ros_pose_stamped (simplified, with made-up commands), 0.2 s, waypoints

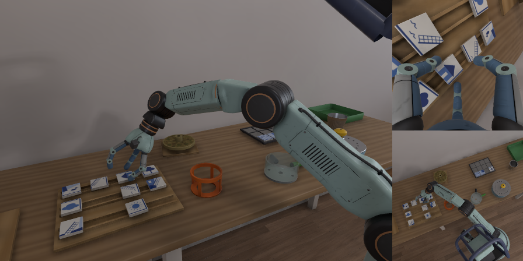R 693 188 833, 26 55 -80, 95 0 30, 70, tips 0 -43 147, 37 21 146, -38 22 146. Base. Camera 54 561 1260, 60 -70 -39, -77 -64 -2
pose: {position: {x: 0.6925, y: 0.1880, z: 0.8333}, orientation: {x: -0.640, y: -0.699, z: -0.303, w: 0.095}}
gripper: {position: 0.0705}
thumb: {thumb_x: 0.0000, thumb_y: -0.0434, thumb_z: 0.1468}
index: {index_x: 0.0373, index_y: 0.0212, index_z: 0.1461}
middle: {middle_x: -0.0377, middle_y: 0.0216, middle_z: 0.1464}
base: {forward: 0.0000, left: 0.0000, turn_left: 0.000}

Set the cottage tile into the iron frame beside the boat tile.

pose: {position: {x: 0.6923, y: 0.1884, z: 0.8239}, orientation: {x: -0.641, y: -0.699, z: -0.303, w: 0.094}}
gripper: {position: 0.0712}
thumb: {thumb_x: 0.0000, thumb_y: -0.0437, thumb_z: 0.1468}
index: {index_x: 0.0376, index_y: 0.0213, index_z: 0.1461}
middle: {middle_x: -0.0381, middle_y: 0.0223, middle_z: 0.1465}
base: {forward: 0.0000, left: 0.0002, turn_left: 0.000}
